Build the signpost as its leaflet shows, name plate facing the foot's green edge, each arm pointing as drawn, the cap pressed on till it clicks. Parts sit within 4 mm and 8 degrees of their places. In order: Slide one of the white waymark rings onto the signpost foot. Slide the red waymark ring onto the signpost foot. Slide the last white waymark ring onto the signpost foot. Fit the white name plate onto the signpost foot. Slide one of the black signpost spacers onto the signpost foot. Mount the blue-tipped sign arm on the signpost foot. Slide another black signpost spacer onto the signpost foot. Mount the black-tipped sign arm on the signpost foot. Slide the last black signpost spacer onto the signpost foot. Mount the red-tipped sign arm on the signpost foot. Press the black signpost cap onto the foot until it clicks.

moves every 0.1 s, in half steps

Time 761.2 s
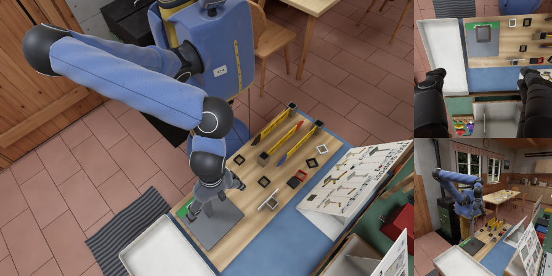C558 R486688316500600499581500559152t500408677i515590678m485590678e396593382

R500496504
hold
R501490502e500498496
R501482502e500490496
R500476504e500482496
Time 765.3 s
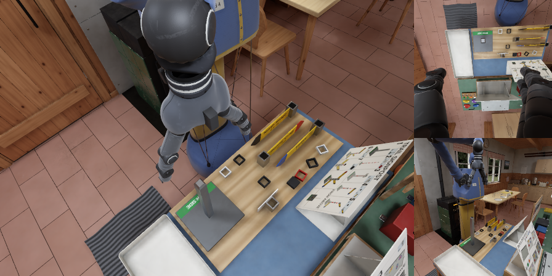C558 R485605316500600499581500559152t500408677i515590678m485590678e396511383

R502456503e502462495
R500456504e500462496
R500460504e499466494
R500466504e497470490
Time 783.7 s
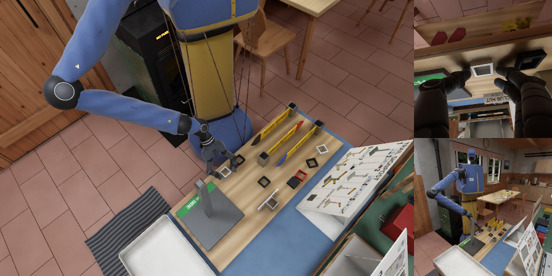C558 R491781380537582456586488550051t500463677i515536678m485536678e365645400

Rt500511497i500492498m500492498
Rt500511498i500492499m500492499
Rt500508498i500494499m500494499
Rt500506499i500493499m500495499
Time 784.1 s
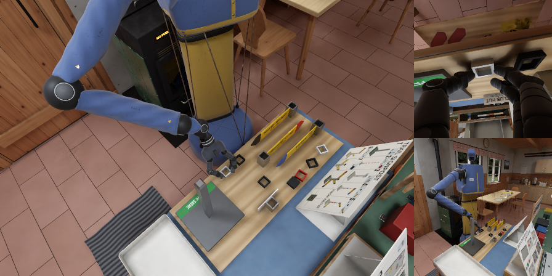C558 R491781380537582457586488550036t500472675i515531677m485528677e365645400

Rt500506499i500492499m500496500
hold
Rt500506499i500491499m500498500
Rt500505499m500499500
Rt500502500i500494499m500502501
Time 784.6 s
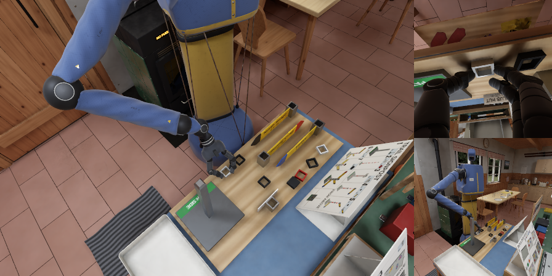C558 R491781380537582457586488550033t500472675i515531678m485524676e365645400

R498482501t500504500i500493499m500501501
R497450499t500503499i500494499
R496422493t500503499i500495499m500502500e488456491
R493408483m500501500e486440487
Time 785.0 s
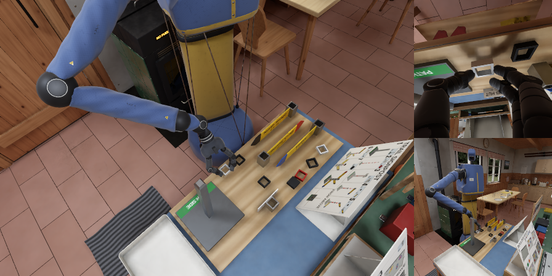C558 R491771380537582456586488550035t500471676i515531678m485525677e362640400

R492400474t500504499i500494499
R491398468t500505499i500493499m500499500
R490398466t500506498i500492498m500498499e486436492
R489398465501500502500t500507498m500497499e494434490
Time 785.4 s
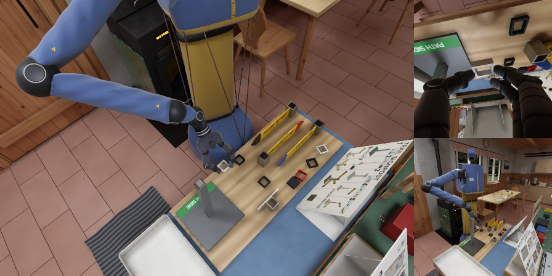C558 R490749373538582456586488550034t500471676i515531678m485526677e355626399

R490396462t500508498i500491498m500497499e494432490
R491398464
R492396465t500508498i500489498m500498500
R491396464i500489497m500498500e497440495
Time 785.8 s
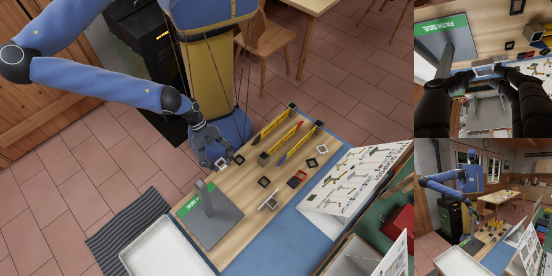C558 R488726365537582456586488550032t500473676i515531678m485523676e351612400

R490396462t500508498i500488497e500438496
R487398461e499440498
R486400459e496444497
R484400456e497450502
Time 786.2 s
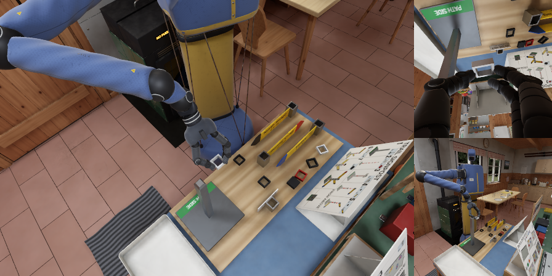C558 R486704357538582457586487550031t500473676i515531678m485521676e347598402

R479404450e497452502
R472412442e496456505
R464426433t500506498i500489497e490468510
R453446425t500505499m500501501
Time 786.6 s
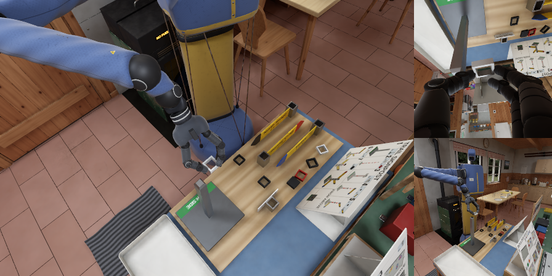C558 R480685344537582457585487550031t500473676i515531678m485521676e343589406

R450468427t500502500i500492498m500503501
R457494444m500503501
R471506466
Rt500504499i500493499
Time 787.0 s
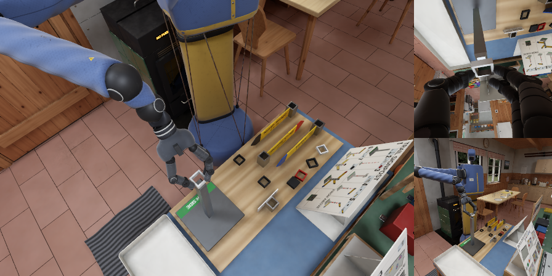C558 R471682331537582457585487550034t500471677i515531678m485524677e339589409

hold
hold
hold
R498500501
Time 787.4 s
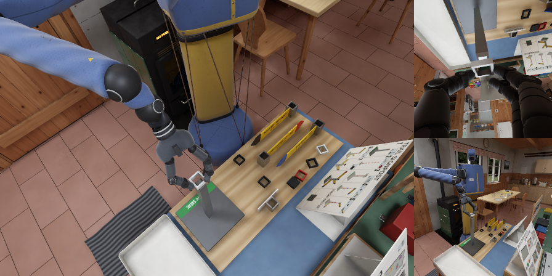C558 R471682331537582457586488550034t500471677i515531679m485524677e338589409

hold
hold
hold
R502516503502500499500
R504532503
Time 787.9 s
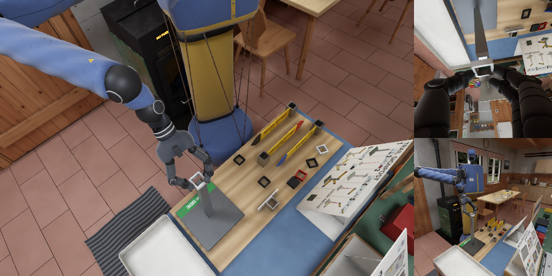C558 R472683331537582457586487550034t500471677i515531679m485524677e339590409

R501536502502502499500e520512482
R498532501
R497538504500500500500
R497548504
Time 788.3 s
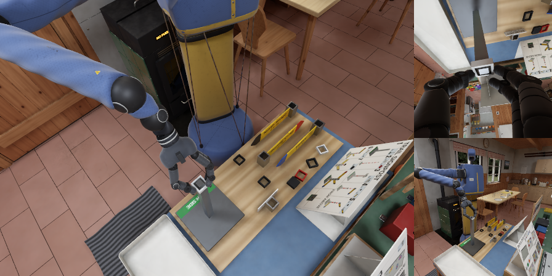C558 R472692330537583458586487549034t500471677i515531679m485524677e340592408

R499564503
R499582503e523536480
R498588501t500505498i500493498e525536479
R498588501t500506498i500492498m500499500e526542481
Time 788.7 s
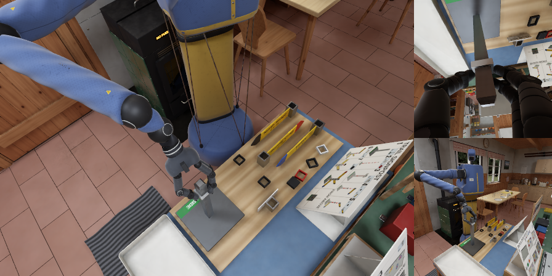C558 R472709330537583458586487550034t500471677i515531679m485524677e342599406

R497586504t500504499i500493498m500501500e524542482
R497586504e529546482
R497586504t500505499m500500499e529546482
R499586503t500507498i500492498m500499499
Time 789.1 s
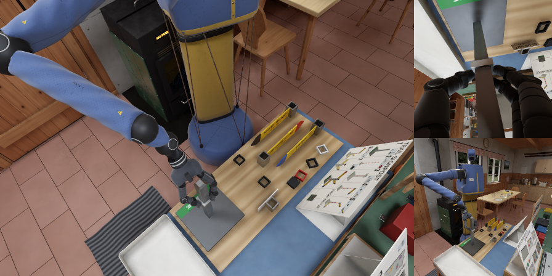C558 R472726330537583458586487549034t500471677i515530678m485525677e346608403

R498588501t500508498m500498500
R497586504t500509498i500491498m500498500
R497584504t500509497i500490497m500497499e536546482
R497586504t500509497i500489497m500497499e538542481
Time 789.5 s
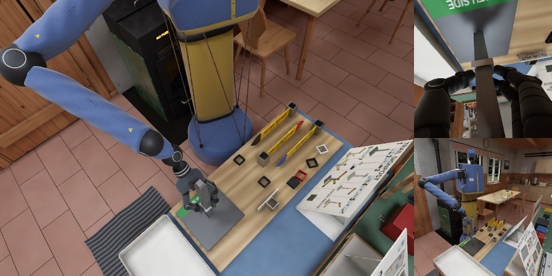C558 R472748330537583458586487549032t500472676i515531678m485522677e350618401

R499588503t500509497i500488497
R499586503i500487497m500498500
R497584504t500509497m500499500
R497576504e541548486
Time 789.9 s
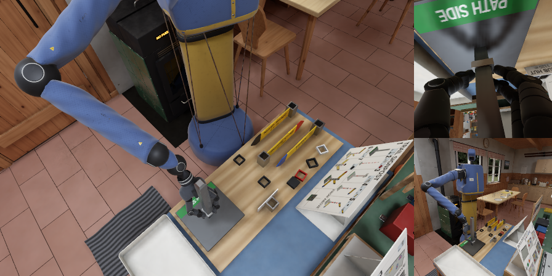C558 R471768330537583458586487550031t500472676i515531678m485521676e356628400

R499558503e538534486
R499538503t500507498i500490498
R499518503t500502499i500497499
Rt500499500i500501500m500501500
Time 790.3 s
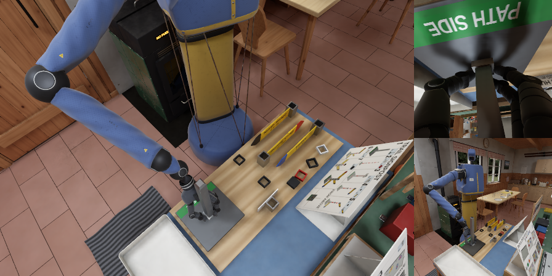C558 R471777330537583458586487550031t500472676i515531679m485521676e360633399

Rt500498500i500502500m500503500
Rt500497500i500503500m500504500
Rt500496500i500504500m500505500
Rt500489500i500508500m500514501
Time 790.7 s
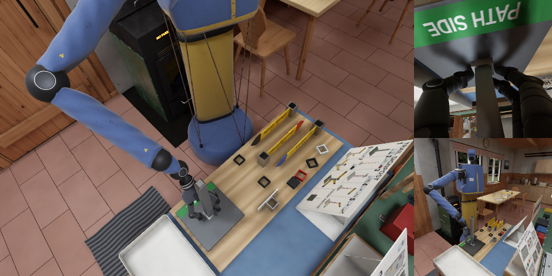C558 R472777331537583458586487550038t500469676i515534679m485524676e360633399

Rt500488500i500505499
Rt500488500m500511501
R497500502t500491500
Rm500503501
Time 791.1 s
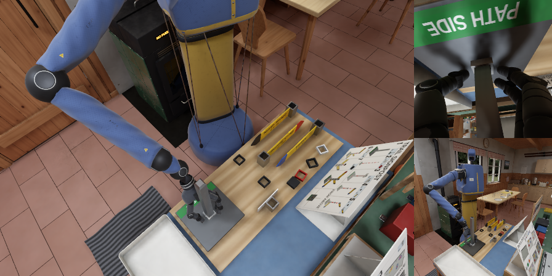C558 R472777331537583458586487550058t500458676i515539678m485537677e360633399

Rt500496501
hold
Rt500498501
Rt500499501
R495500503t500498501i500501500m500501500
R479492523t500498501
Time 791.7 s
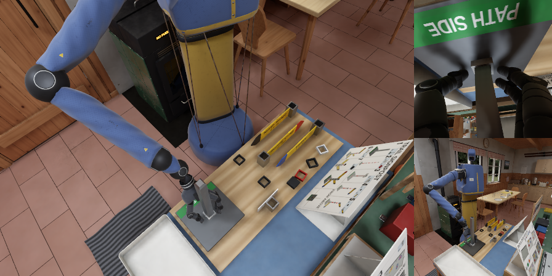C558 R471777331537583457586487550060t500457677i515539678m485539678e359633399

R459480546t500497500i500502500m500502500
R453474554t500500499m500502500
R460476555501496497500t500502499e463486523
R480488546502492499500e483490510
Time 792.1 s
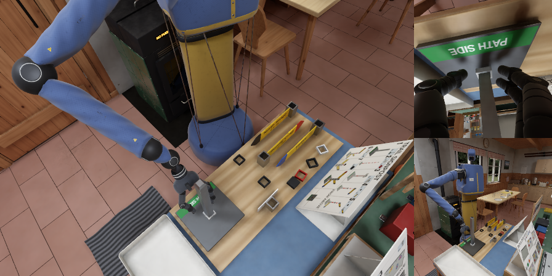C558 R463772342537583458585487550063t500456676i515541678m485541678e348629406

R504496535500488500500e502500499
R531498538500478500500e518502487
R551494545500470500500e528502480
R566490543500466500500e541502470
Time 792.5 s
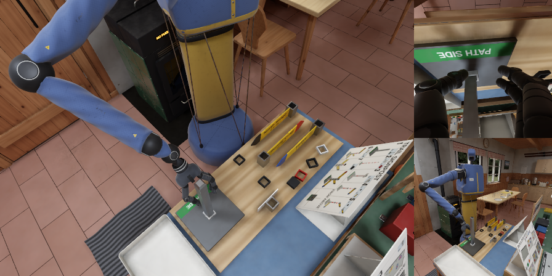C558 R469771351543583464577487563062t500457676i515541678m485541678e348628405

R573488535500464500500m500499500e550498463
R583486529500462500500t500501500m500500501e559496458
R584484524500464500500m500500501e565498456
R585484521502464499500m500501500e571496455
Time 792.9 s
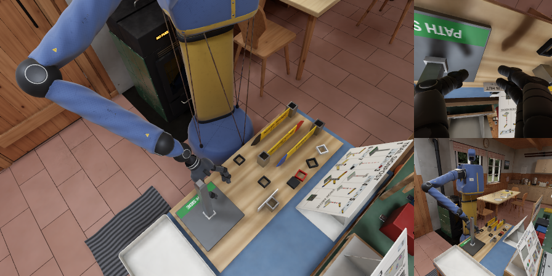C558 R487768357551583477556488582061t500457676i515541678m485541679e358627398

R589482519502464499500m500500499e580500455
R592480517500464500500e586496454
R591482515500464500500m500499499e593492452
R595482513500464500500i500499500e598492454
